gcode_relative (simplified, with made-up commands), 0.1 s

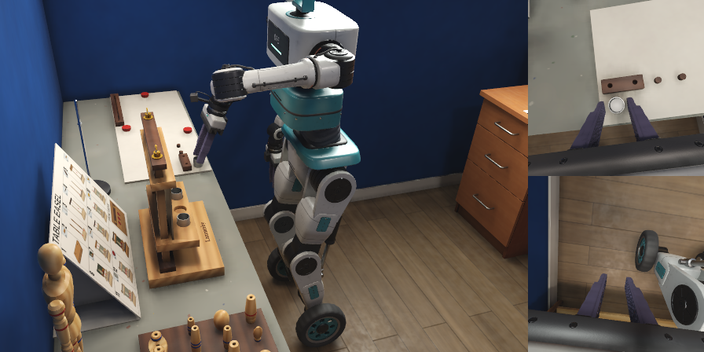R 20 -341 467, 0 0 -100, 0 100 0, 36. L 406 -13 847, 37 1 -93, 3 -100 0, 43. Base. Camera 651 1476 1728, -26 -80 -54, -96 29 3

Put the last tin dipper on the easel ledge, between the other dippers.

T2 G91 G1 X0.1 Y0.7 Z-1.7
